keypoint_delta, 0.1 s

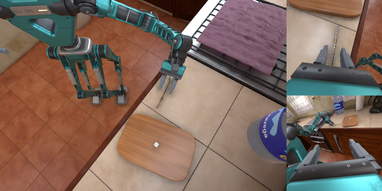R -550 433 317, 94 34 -6, -11 13 -99, 94. L 62 646 297, -28 77 -57, -90 0 44, 41. Camera 667, -6 92 38, 100 7 0

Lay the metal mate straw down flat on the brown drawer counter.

L502486504476500511522500488
